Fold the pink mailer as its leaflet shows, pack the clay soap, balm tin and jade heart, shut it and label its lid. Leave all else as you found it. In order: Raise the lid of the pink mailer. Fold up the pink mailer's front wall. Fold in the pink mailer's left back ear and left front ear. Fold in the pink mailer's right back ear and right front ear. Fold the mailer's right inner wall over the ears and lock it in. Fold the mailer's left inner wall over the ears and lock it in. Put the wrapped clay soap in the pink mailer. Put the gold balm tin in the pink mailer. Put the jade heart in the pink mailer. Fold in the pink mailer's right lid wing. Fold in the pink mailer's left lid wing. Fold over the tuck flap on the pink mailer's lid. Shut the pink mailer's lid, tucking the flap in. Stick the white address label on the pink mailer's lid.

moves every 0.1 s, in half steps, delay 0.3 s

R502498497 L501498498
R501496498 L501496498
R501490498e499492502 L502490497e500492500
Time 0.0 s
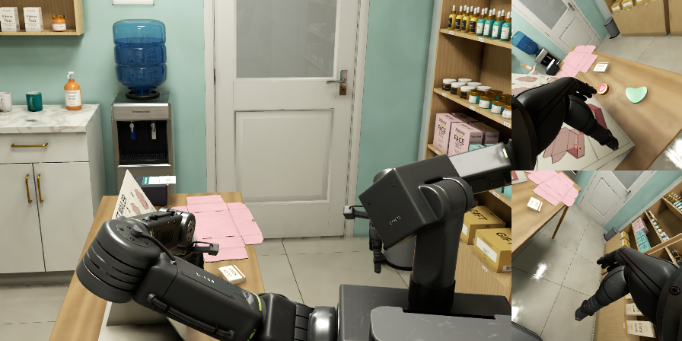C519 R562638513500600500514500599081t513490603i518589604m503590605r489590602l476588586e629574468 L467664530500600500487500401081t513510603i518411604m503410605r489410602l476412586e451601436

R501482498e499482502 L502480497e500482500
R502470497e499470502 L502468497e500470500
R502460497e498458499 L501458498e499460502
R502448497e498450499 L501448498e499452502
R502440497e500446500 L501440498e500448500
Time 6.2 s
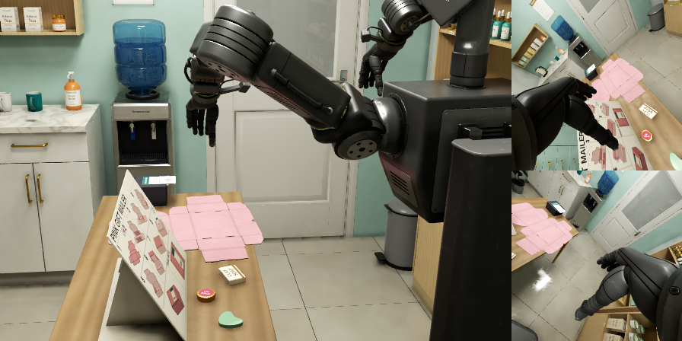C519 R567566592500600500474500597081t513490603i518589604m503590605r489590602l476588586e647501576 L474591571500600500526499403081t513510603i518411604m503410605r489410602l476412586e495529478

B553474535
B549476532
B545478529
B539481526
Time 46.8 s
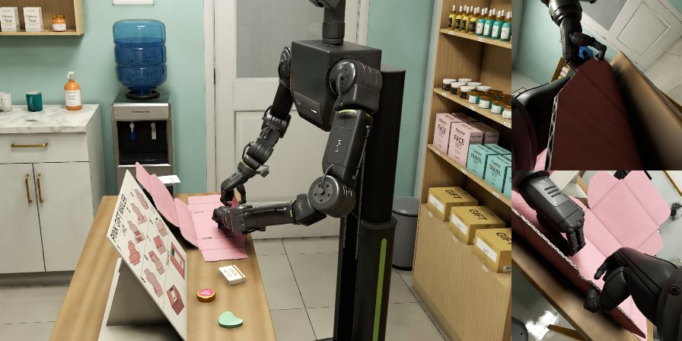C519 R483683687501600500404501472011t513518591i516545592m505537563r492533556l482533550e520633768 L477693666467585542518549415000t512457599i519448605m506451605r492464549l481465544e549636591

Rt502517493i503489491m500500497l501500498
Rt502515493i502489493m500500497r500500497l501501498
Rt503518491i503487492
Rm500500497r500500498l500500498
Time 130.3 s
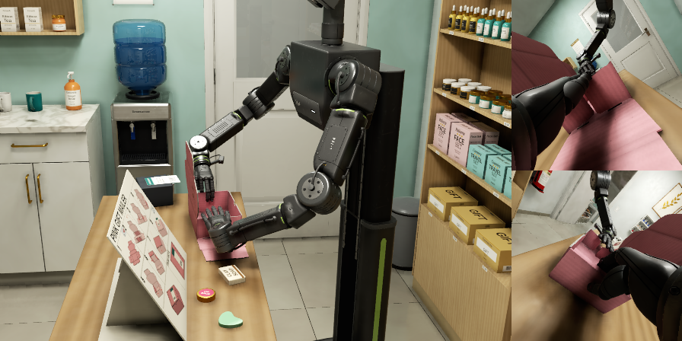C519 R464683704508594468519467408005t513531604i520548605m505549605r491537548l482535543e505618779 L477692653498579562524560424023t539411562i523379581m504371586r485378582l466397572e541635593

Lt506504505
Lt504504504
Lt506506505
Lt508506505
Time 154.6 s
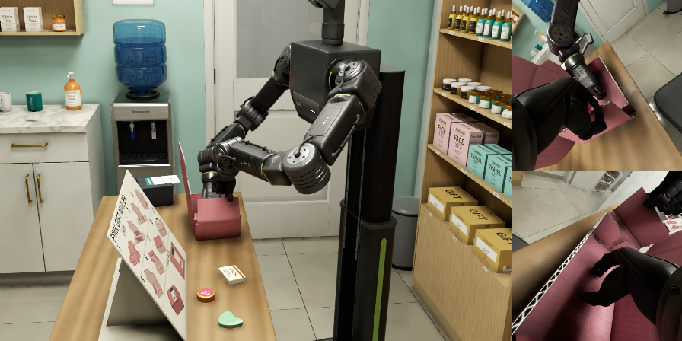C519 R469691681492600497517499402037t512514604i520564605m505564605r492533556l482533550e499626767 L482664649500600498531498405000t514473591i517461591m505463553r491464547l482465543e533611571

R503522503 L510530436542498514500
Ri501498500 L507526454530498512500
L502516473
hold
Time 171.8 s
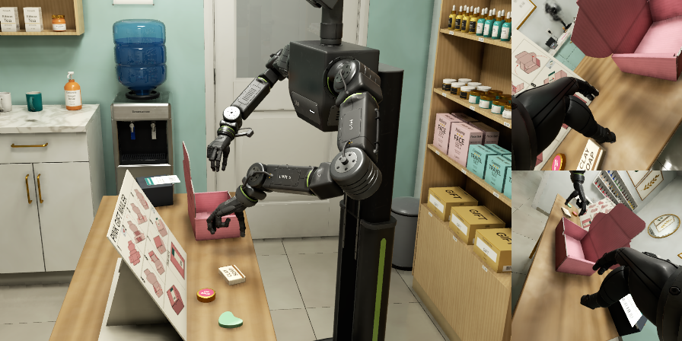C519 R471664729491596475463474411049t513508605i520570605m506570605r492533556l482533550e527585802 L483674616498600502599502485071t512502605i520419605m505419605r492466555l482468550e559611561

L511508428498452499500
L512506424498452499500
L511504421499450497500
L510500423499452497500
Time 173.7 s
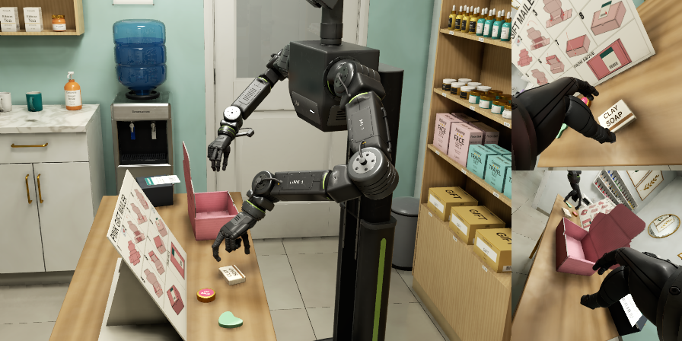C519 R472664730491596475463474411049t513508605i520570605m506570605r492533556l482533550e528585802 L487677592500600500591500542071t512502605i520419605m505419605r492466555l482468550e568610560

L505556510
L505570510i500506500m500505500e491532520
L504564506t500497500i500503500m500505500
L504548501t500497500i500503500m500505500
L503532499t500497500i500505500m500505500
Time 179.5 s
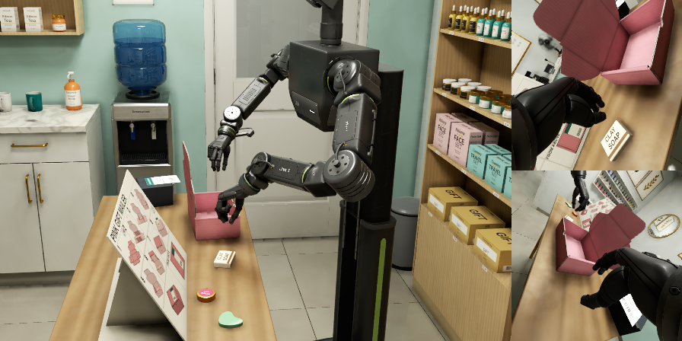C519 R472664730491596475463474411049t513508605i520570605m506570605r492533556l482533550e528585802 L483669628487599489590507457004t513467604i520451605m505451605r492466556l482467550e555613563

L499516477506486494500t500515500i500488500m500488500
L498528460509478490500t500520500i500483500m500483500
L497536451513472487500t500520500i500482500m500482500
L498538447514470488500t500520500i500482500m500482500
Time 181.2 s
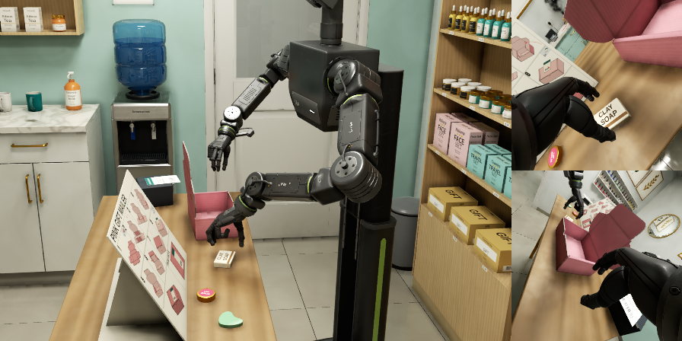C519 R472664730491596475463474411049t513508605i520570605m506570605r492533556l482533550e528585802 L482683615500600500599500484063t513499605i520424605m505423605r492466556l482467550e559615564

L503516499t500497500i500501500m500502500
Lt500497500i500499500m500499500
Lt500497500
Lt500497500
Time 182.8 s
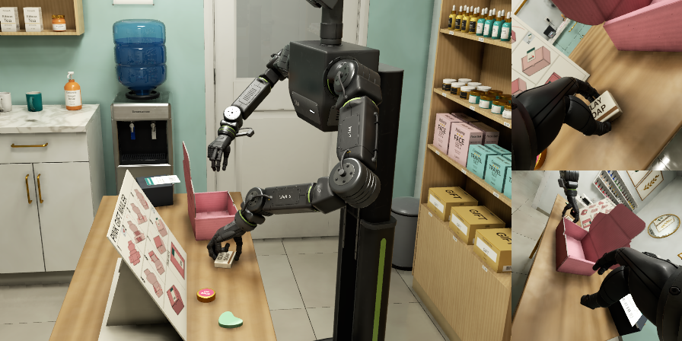C519 R472664730491596475463474411049t513508605i520570605m506570605r492533556l482533550e528585802 L482691615500600500599500484046t513486605i520428605m505427605r492466556l482467550e559618566

L502496501t502480495i499512499m500511498l501499498
L502494501t502480495m500511498r500500498
L502484501r500500498l500500498
L503472499r500500498l500500498
L503458499
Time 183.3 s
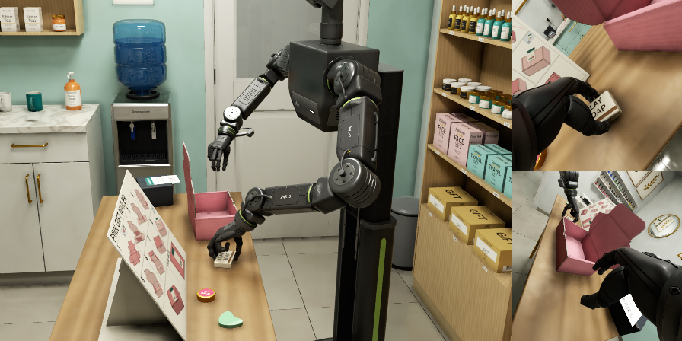C519 R472664730491596475463474411049t513508605i520570605m506570605r492533556l482533550e528585802 L482691615500600500599500484043t513485604i520430605m505429605r492466553l483467547e559618566

L503444499r500500498l500500498e496472480
L503446499
L502462501
Lr500499498l500499499
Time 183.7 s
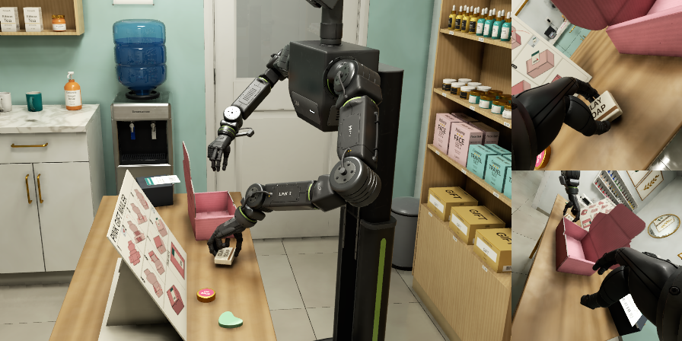C519 R472664730491596475463474411049t513508605i520570605m506570605r492533556l482533550e528585802 L482686615500600500599500484043t513485604i520430605m505429605r492466550l482467545e559615564

hold
hold
hold
L500474534497514503500
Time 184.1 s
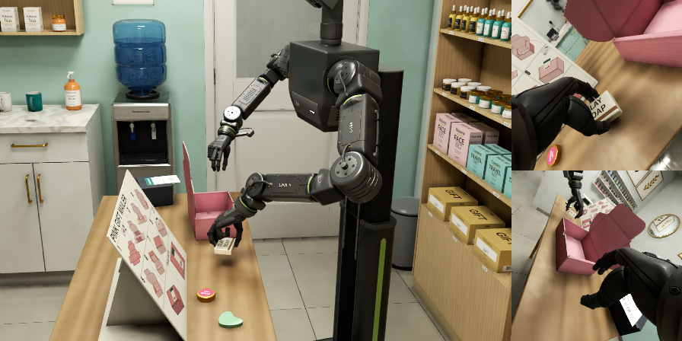C519 R472664730491596475463474411049t513508605i520570605m506570605r492533556l482533550e528585802 L482680615500600500599500484043t513485604i520430605m505429605r492466548l482466544e559613563

L497450566494528506500
L496434591491540508500
L498434598491544510500
L500444597491546510500
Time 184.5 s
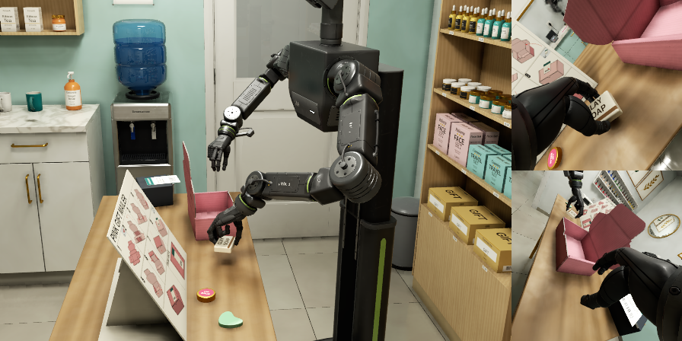C519 R472664730491596476463474411049t513508605i520570605m506570605r492533556l482533550e528585802 L482677619499600499598501478043t513485604i520430605m505429605r492466548l482466543e557613563

L503456594491546510500
L505468590491548508500
L506476586491548508500e441504525
L506484584491548508500e443504528
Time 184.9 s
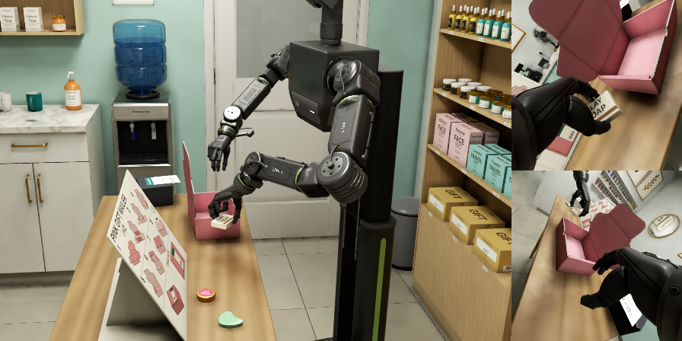C519 R472664730491596475463474411049t513508605i520570605m506570605r492533556l482533550e528585802 L481668635493600494589504454043t513485604i520430605m505429605r492466548l482466543e549615566

L509488583491546510500e444504530
L509490583491546510500
L507492582492546510500
L503494583493546508500
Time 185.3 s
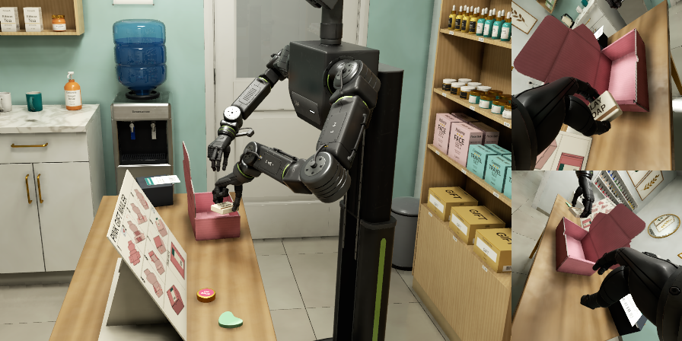C519 R472664730491596475463474411049t513508605i520570605m506570605r492533556l482533550e528585802 L482665649486599492573504432043t513485604i520430605m505429605r492466548l482466543e540616570

L499496582493546508500
L491496579491546510500
L485500579491546510500
L475508578492546506500
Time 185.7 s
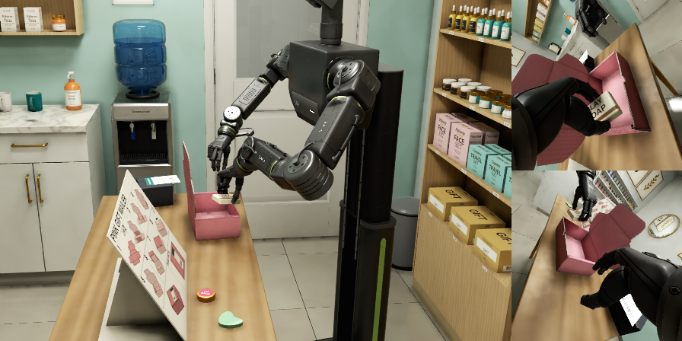C519 R472664730491596475463474411049t513508605i520570605m506570605r492533556l482533550e528585802 L482664663479597491553504415043t513485604i520430605m505429605r492466548l482466543e530617577

L468522574496544501500
L462550551501532485500
L462578528505520472500
L467598506508508463500
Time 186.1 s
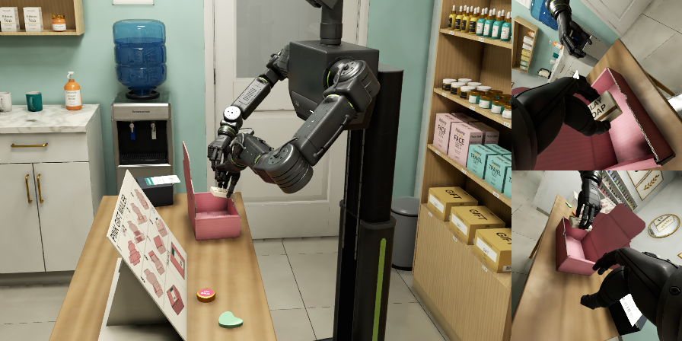C519 R472664730491596475463474411049t513508605i520570605m506570605r492533556l482533550e528585802 L477666677474596493526500404043t513485604i520430605m505429605r492466548l482466543e519615586

L475604498510502463500
L487586496509498471500
L495560496506498483500
L499538496503498490500
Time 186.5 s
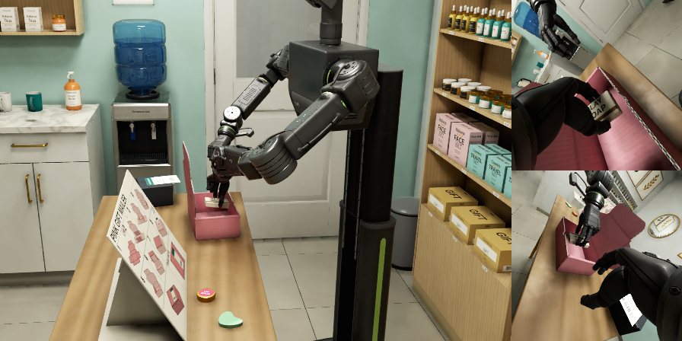C519 R472664730491596475463474411049t513508605i520570605m506570605r492533556l482533550e528585802 L472680680491600497520499402043t513485604i520430605m505429605r492466548l482466543e512614595

L501526498502500494500e498506514
L501518498e497502510
hold
hold
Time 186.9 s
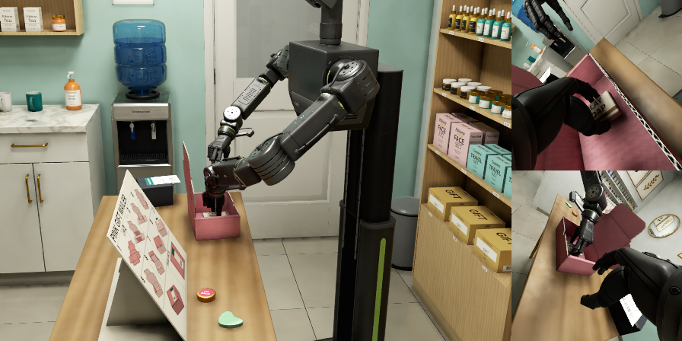C519 R472664730491596475463474411049t513508605i520570605m506570605r492533556l482533550e528585802 L472689679499600500521500402043t513485604i520430605m505429605r492466548l482466543e512616599

hold
hold
hold
Lt500485497i500508499m500508498r500499500l500499500
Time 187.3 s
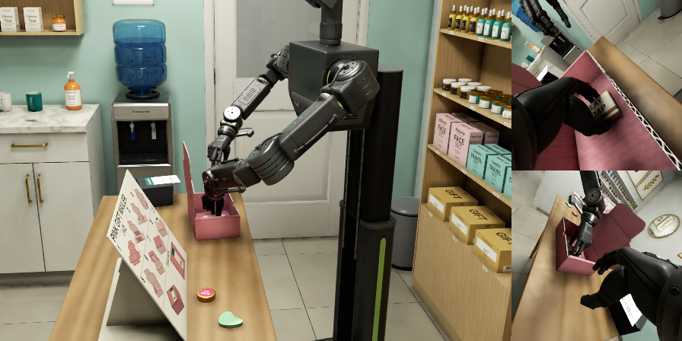C519 R472664730491596475463474411049t513508605i520570605m506570605r492533556l482533550e528585802 L472690679500600500520500402043t513485604i520430605m505429605r492466548l482466543e511616599

Lt500495500i500503500m500503500l500499500
Lt500501500i500499500m500499500r500501500l500501500
Lt500501500i500498500r500501500l500501500
Lt500501500i500498500m500498500
Lt500502500i500497500m500497500
Lt500506500i500495500m500495500r500500501l500500501
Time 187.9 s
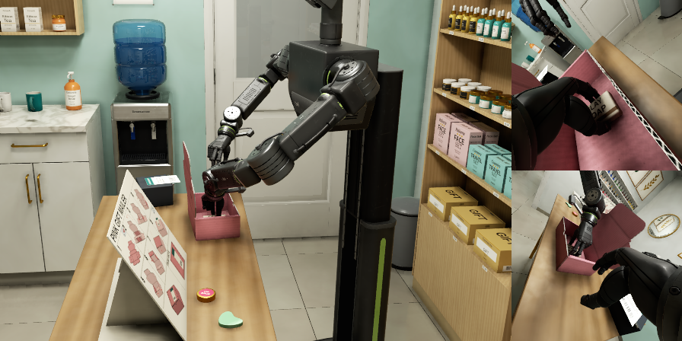C519 R472664730491596475463474411049t513508605i520570605m506570605r492533556l482533550e528585802 L472690679500600500520500402047t513487604i520428605m505428605r492466548l481466543e511616599

Lt500507500i500497500m500496500r500501502
Li499500500m500499500r500499504l501501504
Li500502500m500502500r500500504
Li500502500m500503500r500501503
L503498499r500501503
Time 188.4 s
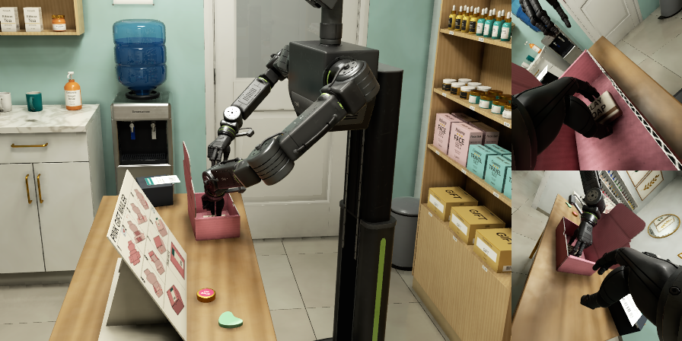C519 R472664730491596475463474411049t513508605i520570605m506570605r492533556l482533550e528585802 L471690679500600500520500402057t513494605i520424605m505423605r492466550l482466545e511616599

L503496499l500500501
L503490499l500500501
L503484499r500500501l500500501
L504478499499500504500r500499501l500500501
L504474499499500508500l500500502
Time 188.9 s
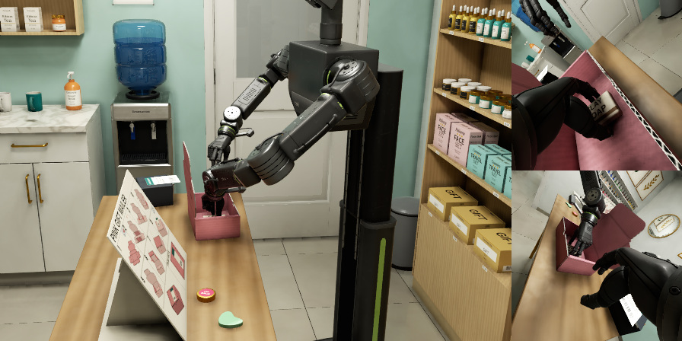C519 R472664730491596475463474411049t513508605i520570605m506570605r492533556l482533550e528585802 L472690679500600500520500402056t513495605i520426605m505426605r492467554l482467548e511616599

L504478499
hold
hold
hold
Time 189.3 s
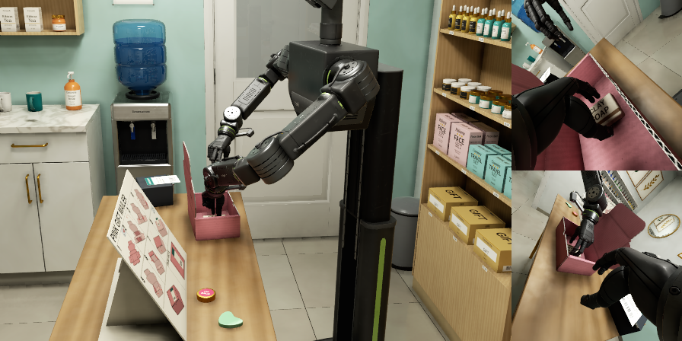C519 R472664730491596475463474411049t513508605i520570605m506570605r492533556l482533550e528585802 L472687679497600499520500402056t513495605i520426605m505426605r492466555l482467549e511614597

hold
hold
hold
L503500497
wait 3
L507460498496500511500t500503500i500497500m500497500
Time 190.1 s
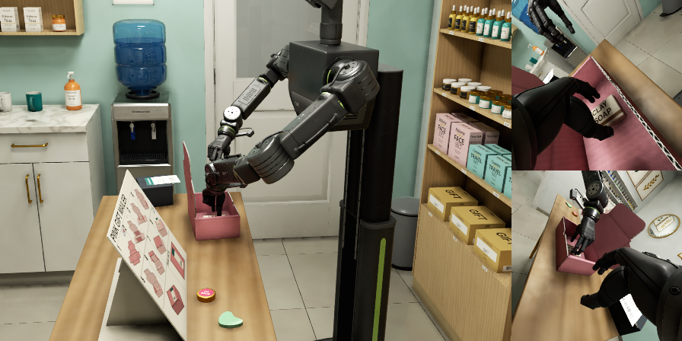C519 R472664730491596475463474411049t513508605i520570605m506570605r492533556l482533550e528585802 L472686679496600500520500402056t513495605i520426605m505426605r492466555l482467550e511614597

L513422500494500525500t500508500i500493500m500493500
L525392500492500537500
L534390492491498541500
L535418457489494528500
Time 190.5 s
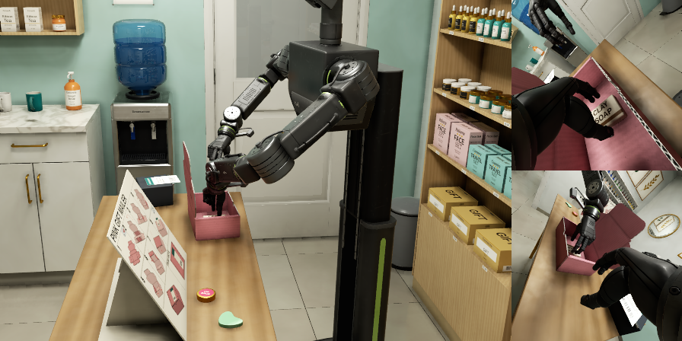C519 R472664730491596475463474411049t513508605i520570605m506570605r492533556l482533550e528585802 L472681679492600498520500402062t513497605i520423605m505423605r492466555l482467550e511613595

L532452416486490512500
L523482383484486497500
L520500368485486489500
L517510363488486484500
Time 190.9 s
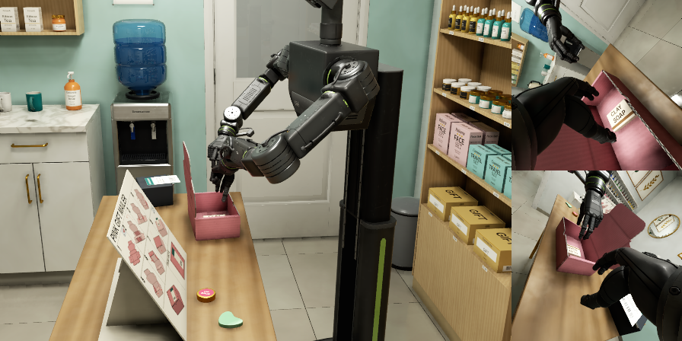C519 R472664730491596475463474411049t513508605i520570605m506570605r492533556l482533550e528585802 L477667674474596491523497403071t513503605i520419605m505419605r492466555l482467550e516610585

L515514362492486480500e551450426
L513516361494486479500e552448431
L511516361494484479500e554450438
L508518360496484480500e556454445
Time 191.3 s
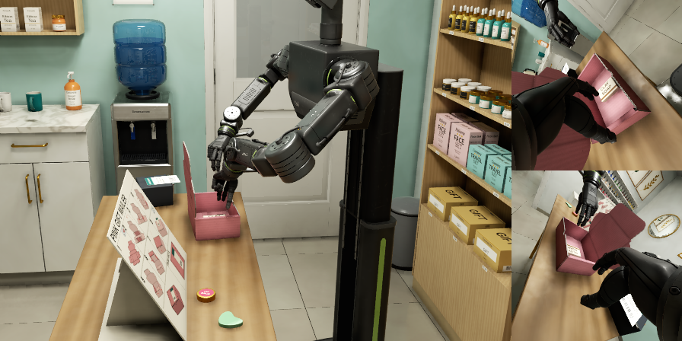C519 R472664730491596475463474411049t513508605i520570605m506570605r492533556l482533550e528585802 L479667652482597483530489405071t513503605i520419605m505419605r492466555l482467550e524604572

L506518359500486481500
L502520358504486482500
L499520359507486485500
L495518360508484488500
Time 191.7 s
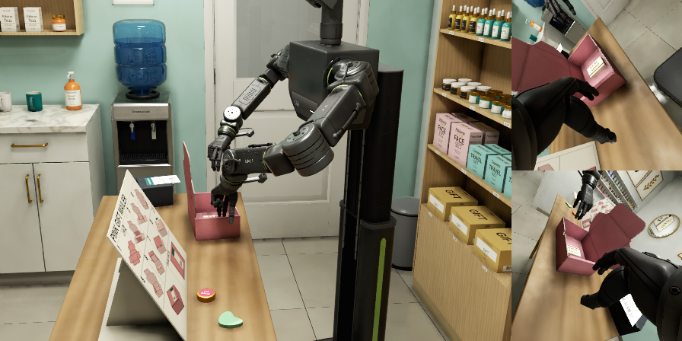C519 R472664730491596475463474411049t513508605i520570605m506570605r492533556l482533550e528585802 L481670629495598480536483408071t513503605i520419605m505419605r492466555l482467550e533596562

L491518358509484490500
L487518359513484494500
L482518360513484498500
L478518360514482502500
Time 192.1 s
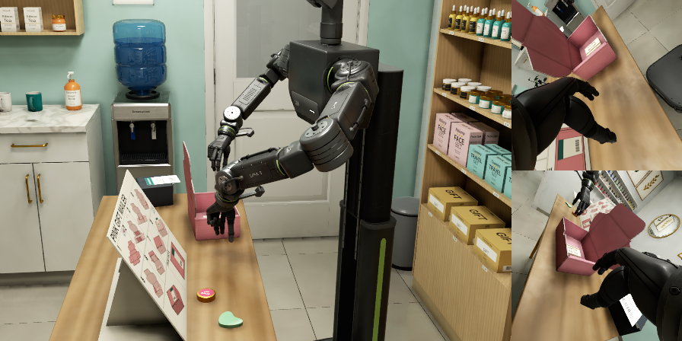C519 R472664730491596475463474411049t513508605i520570605m506570605r492533556l482533550e528585802 L481674606504599485542485411071t513503605i520419605m505419605r492466555l482467550e542592557

L473516363515482507500
L468516364513482511500
L468516372513484513500
L477512408507488511500e486518510
